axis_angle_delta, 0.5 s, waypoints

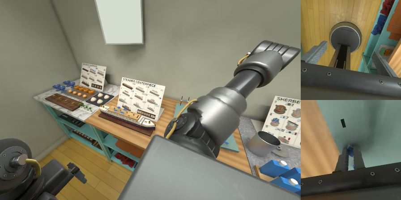R -114 -616 36, -18 -2 -98, 16 -99 0, 13. L 316 -20 268, 0 0 -100, 0 -100 0, 110. Base. Head -63 35. Camera 90 -79 631, 37 -73 -58, -89 -45 0

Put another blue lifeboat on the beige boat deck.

right position: 2.3 0.3 2.4; gripper: 0.7
left position: 0.0 0.0 0.0
base: 0.0 0.0 0.0
